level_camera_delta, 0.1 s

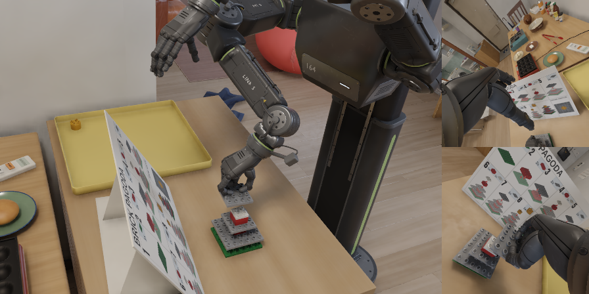R 85 701 791, 0 100 0, -93 0 -36, 7, tips 14 24 90, 15 52 91, 5 36 58, -8 35 51, -18 34 46. L -61 415 859, 0 100 0, 79 0 62, 81, tips 13 10 103, 18 -89 104, 3 -90 105, -11 -90 102, -24 -88 86. Base. Camera 828, 4 58 81, 100 -8 0

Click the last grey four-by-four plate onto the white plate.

R514512483499497500498t500502499i501498499m500500500r500500500l500500500 L500500500500500500500 B500500500
